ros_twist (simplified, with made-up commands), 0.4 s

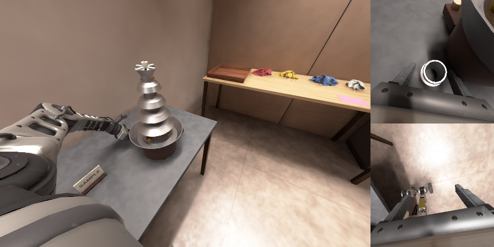R 387 -309 362, 0 0 -100, 0 -100 0, 110. L 433 603 32, 59 -26 -76, -40 -91 0, 80. Base. Head 31 38. Camera 114 45 573, 67 41 -61, 52 -85 0

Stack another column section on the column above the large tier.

right_twist: {linear: {x: 0.000, y: 0.000, z: 0.000}, angular: {x: 0.00, y: 0.00, z: 0.00}}
right_gripper: {position: 0.110}
left_twist: {linear: {x: 0.000, y: 0.000, z: 0.000}, angular: {x: 0.00, y: 0.00, z: 0.00}}
left_gripper: {position: 0.037}
cmd_vel: {linear: {x: 0.000, y: 0.000}, angular: {z: 0.000}}
head: {pan: 0.00, tilt: 0.00}
